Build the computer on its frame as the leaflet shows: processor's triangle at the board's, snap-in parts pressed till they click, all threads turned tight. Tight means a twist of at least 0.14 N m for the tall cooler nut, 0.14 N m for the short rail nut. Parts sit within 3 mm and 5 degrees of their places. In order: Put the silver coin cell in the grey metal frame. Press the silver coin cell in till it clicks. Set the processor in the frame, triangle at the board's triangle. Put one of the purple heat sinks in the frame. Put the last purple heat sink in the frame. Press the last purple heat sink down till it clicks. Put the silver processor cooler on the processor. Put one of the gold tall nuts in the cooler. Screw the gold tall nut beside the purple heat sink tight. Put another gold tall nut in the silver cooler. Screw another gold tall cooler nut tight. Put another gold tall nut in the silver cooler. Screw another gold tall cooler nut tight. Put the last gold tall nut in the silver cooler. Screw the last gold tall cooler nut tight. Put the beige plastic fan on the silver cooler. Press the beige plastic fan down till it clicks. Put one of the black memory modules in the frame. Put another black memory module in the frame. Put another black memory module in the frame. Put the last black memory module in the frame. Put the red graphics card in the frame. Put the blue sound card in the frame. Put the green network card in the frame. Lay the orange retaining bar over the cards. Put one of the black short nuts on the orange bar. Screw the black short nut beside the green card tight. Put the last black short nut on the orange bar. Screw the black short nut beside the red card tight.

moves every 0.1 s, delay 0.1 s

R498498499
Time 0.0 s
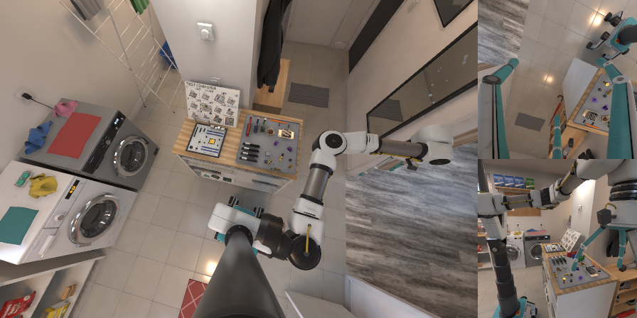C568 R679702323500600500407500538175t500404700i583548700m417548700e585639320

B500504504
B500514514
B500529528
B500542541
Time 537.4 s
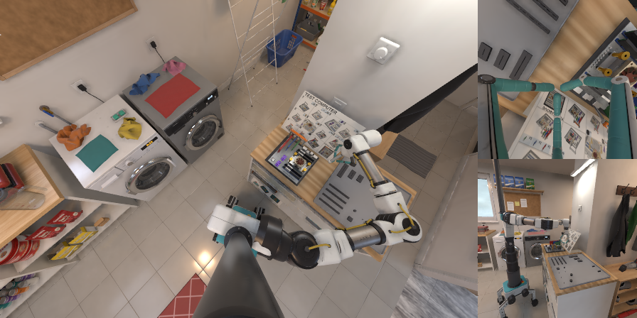C568 R649735338500600500419500559013t500487668i511506668m489506668e646659245

hold
hold
hold
hold
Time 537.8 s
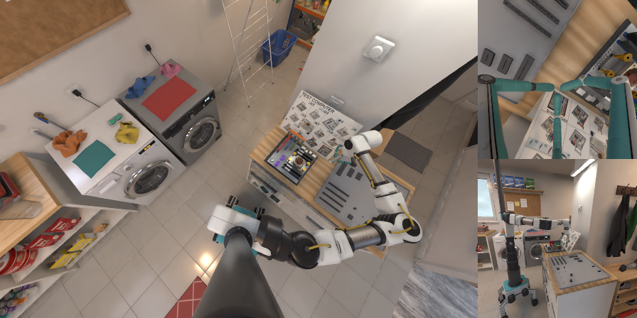C568 R649735338500600500419500559013t500487668i511506668m489506668e644659246

hold
hold
hold
hold
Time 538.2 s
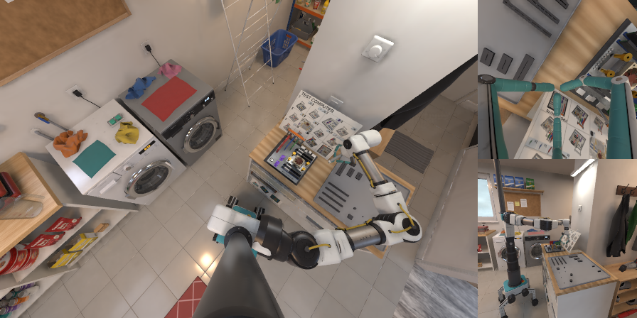C568 R647735339500600500419500559013t500487668i511506668m489506668e643659247

hold
Rt500500501i500500501m500500501
Rt500489512i509505512m491505512
Rt500461528i532518528m468519528
Rt500435528i549528528m451528528
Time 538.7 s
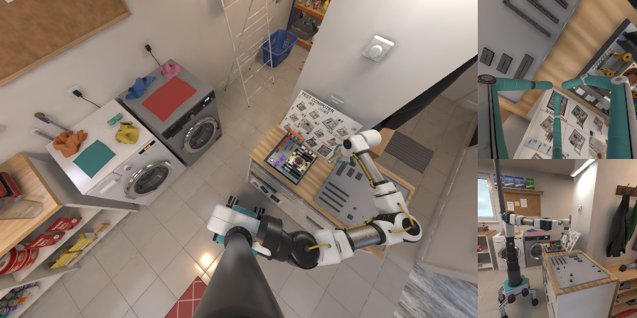C568 R647735339500600500419500559030t500478678i518510678m482510678e643659247

Rt500437514i552530515m448530515
Rt500464502i533519503m467519503
Rt500486499i520511499m481511499
hold
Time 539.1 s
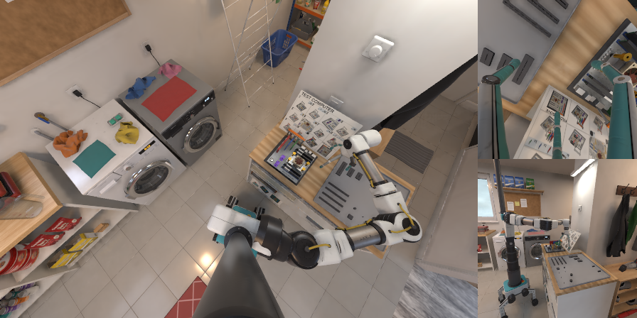C568 R647735339500600500419500559169t500406700i577544700m423544700e643659247

hold
R506499489500503500500t500503500i497499500m503498500
R514501476500506500500t500509500i491495500m509495500
R525502461500509500500t500511500i490495500m510495500
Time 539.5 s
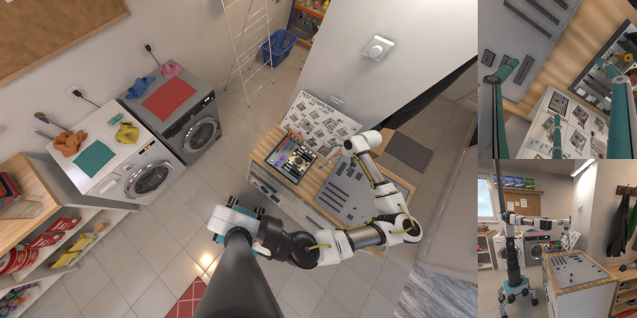C568 R649735337500600500420500560173t500406700i581547700m420546700e643659246

R532503451500511500500t500511499i491495499m509495499
R538504444500514500500t500511499i491495499m509495499
R541504439500515500500t500511500i491495500m510494500
R543504437500516500500t500513500i489494500m511494500
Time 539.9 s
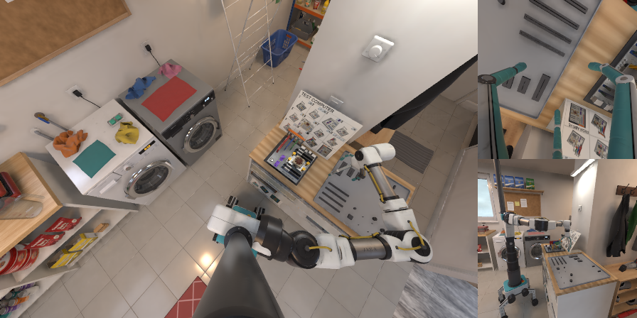C568 R660737321500600500430500571141t500423699i567539699m434538699e644658232

R543505436500516500500t500513500i489494500m511494500
R542505436500516500500t500512500i490494500m510494500
R542505436500516500500t500513500i490494500m511494500
R543504436499516500500t500512500i489494500m511494500
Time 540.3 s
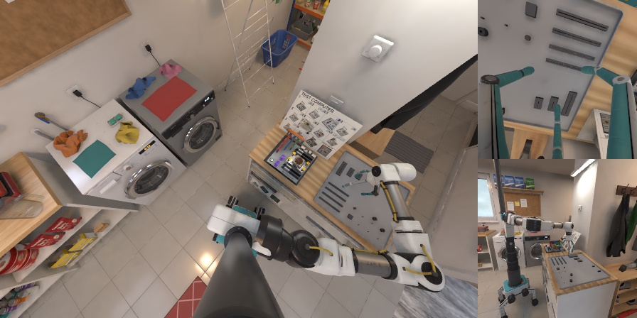C568 R675739298500600501445499583108t500440699i553531699m448530699e643656214

R543504436499516500500t500512500i490494500m510494500
R543504436500516500500t500512500i490494500m510494500
R542504436500515499500t500512500i490494500m510494500
R542505437500516499500t500512500i490494500m510494500
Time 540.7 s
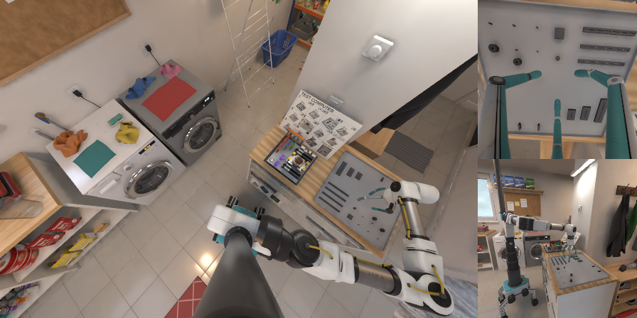C568 R691741276499600501462499592076t500457699i540523699m462522699e639653201

R540507440500516499500t500512500i490494500m510494500
R535512448500514500500t500512500i490494500m510494500
R528516458499510500500t500505500i490494500m510494500
R516521474t500505500i496497500m504497500
